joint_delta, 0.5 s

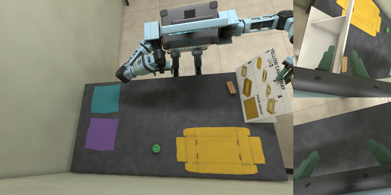R joints 112 43 -51 141 -69 115 -80, 313 -189 984, 0 0 -100, 0 100 0, 110. L joints 128 96 -72 102 -63 78 17, 456 490 1056, 50 -44 -74, -1 -86 51, 36. Torso joints 344. Base. Camera 904 -76 2036, -36 -20 -91, -2 98 -21

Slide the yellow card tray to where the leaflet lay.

L522508550466514582496500 B500500500
